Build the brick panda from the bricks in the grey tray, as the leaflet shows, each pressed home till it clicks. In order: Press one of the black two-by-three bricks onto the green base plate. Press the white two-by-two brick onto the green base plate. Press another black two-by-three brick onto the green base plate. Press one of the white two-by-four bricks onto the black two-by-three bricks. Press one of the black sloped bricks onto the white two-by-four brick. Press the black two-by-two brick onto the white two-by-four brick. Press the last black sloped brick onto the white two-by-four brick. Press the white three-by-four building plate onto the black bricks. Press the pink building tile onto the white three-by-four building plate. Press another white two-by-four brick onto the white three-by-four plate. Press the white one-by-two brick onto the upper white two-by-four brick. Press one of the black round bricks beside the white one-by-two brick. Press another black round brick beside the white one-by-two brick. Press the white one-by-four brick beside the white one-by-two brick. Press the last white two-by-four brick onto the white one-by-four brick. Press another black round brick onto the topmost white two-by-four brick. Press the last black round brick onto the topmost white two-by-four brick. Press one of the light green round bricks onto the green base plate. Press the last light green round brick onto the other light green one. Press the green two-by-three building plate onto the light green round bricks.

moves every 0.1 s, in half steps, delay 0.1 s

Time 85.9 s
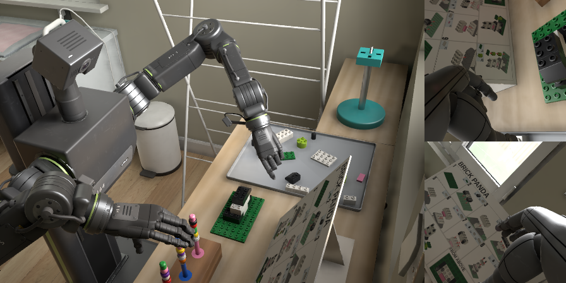C538 R468643367534594501594466502081t513490603i518589604m503590605r489590602l476588586e367645350 L525688461528596504492498600033t513492605i513429605m505463563r492467556l482467550e488633551

L533510528498548495500
L533510526498548495500
L533512526498548495500
L533514526498550495500e512534496
L531516526498550495500
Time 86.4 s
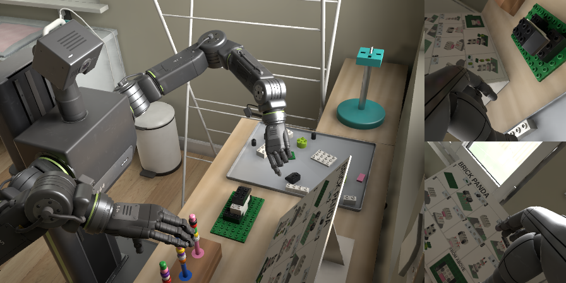C538 R468643367534594501594466502081t513490603i518589604m503590605r489590602l476588586e367645350 L532691466530595493527499596033t513492605i513429605m505463563r492467556l482467550e490644555

L531518526498550495500
L529518525498548495500
L530522523498548495500
L528524523497548497500
L527528520497548497500
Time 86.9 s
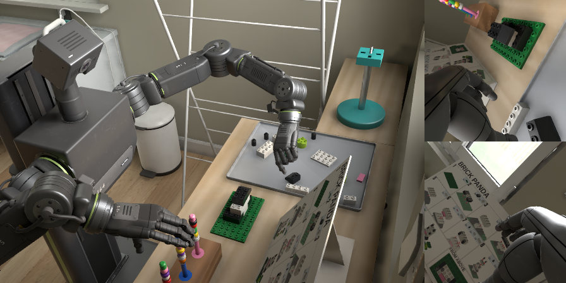C538 R468643367534594501594466502081t513490603i518589604m503590605r489590602l476588586e367645350 L539695471528594480559499581033t513492605i513429605m505463563r492467556l482467550e493651552

L521534518495546496500
L516538514497540497500
L509538510499526497500e511518474
L504532506e508510482
hold
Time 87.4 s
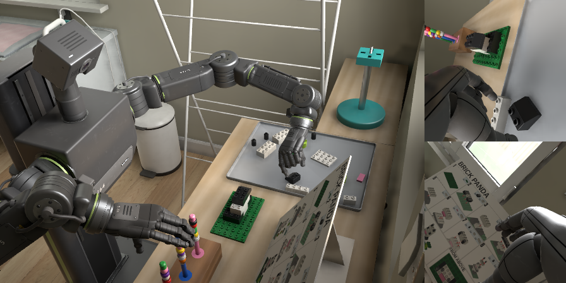C538 R468643367534594501594466502081t513490603i518589604m503590605r489590602l476588586e367645350 L543702473523593470579500561033t513492605i513429605m505463563r492467556l482467550e497657546

L497508501500500500500
hold
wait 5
L498498499
hold
hold
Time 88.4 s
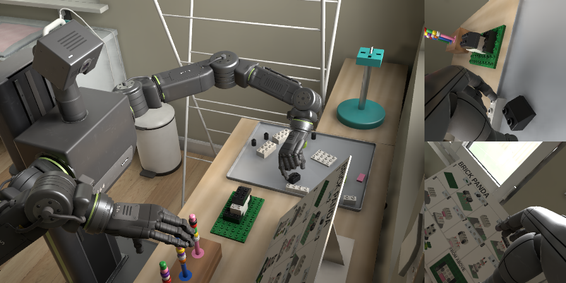C538 R468643367534594501594466502081t513490603i518589604m503590605r489590602l476588586e367645350 L543704473522593470580500560033t513492605i513429605m505463563r492467556l482467550e497657545

hold
L499510502i500502500
L499520502t500496500i500505500
L500526500
L500522500t500496500i500505500
L498514499t500496500i500505500
